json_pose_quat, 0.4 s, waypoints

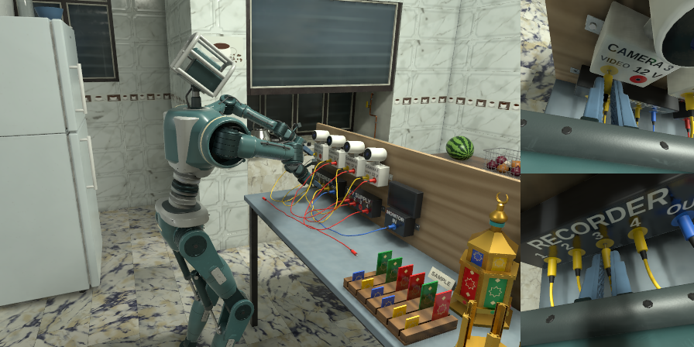R 670 34 75, 80 0 -61, -14 -97 -18, 10. L 685 129 222, 76 -22 -61, -15 -98 16, 11. Base. Camera -463 -1346 663, 48 83 -29, 87 -50 0
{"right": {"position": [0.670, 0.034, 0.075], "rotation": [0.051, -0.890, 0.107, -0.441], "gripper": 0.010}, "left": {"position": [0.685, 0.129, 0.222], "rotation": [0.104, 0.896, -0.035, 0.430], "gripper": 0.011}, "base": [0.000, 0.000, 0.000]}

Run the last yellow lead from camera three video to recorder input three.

{"right": {"position": [0.687, 0.027, 0.079], "rotation": [0.047, -0.886, 0.110, -0.447], "gripper": 0.000}, "left": {"position": [0.701, 0.129, 0.224], "rotation": [0.108, 0.892, -0.032, 0.439], "gripper": 0.000}}
